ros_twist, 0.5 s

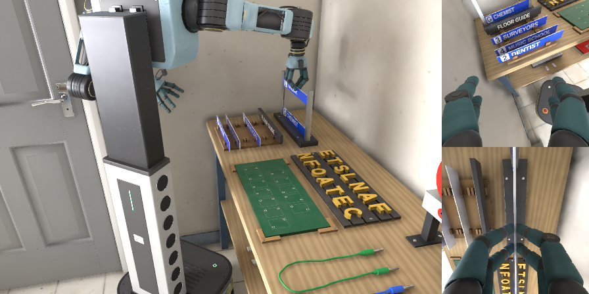R 555 -323 204, 0 0 -100, 65 -76 0, 0, tips 19 -7 130, 19 6 131, -19 6 130, -19 -7 130. L 311 144 158, 35 -63 -69, -93 -33 -17, 112, tips 19 66 131, 19 -66 131, -19 -66 131, -19 66 131. Base. Camera -860 -815 675, 76 47 -45, 51 -86 -5

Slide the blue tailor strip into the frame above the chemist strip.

right_twist: {linear: {x: 0.001, y: -0.001, z: -0.164}, angular: {x: 0.00, y: 0.00, z: 0.00}}
right_gripper: {position: 0.000}
right_thumb: {thumb_x: 0.000, thumb_y: 0.000, thumb_z: 0.000}
right_index: {index_x: 0.000, index_y: 0.000, index_z: 0.000}
right_middle: {middle_x: 0.000, middle_y: 0.000, middle_z: 0.000}
right_ring: {ring_x: 0.000, ring_y: 0.000, ring_z: 0.000}
left_twist: {linear: {x: 0.000, y: 0.000, z: 0.000}, angular: {x: 0.00, y: 0.00, z: 0.00}}
left_gripper: {position: 0.112}
left_thumb: {thumb_x: 0.000, thumb_y: 0.000, thumb_z: 0.000}
left_index: {index_x: 0.000, index_y: 0.000, index_z: 0.000}
left_middle: {middle_x: 0.000, middle_y: 0.000, middle_z: 0.000}
left_ring: {ring_x: 0.000, ring_y: 0.000, ring_z: 0.000}
cmd_vel: {linear: {x: 0.000, y: 0.000}, angular: {z: 0.000}}
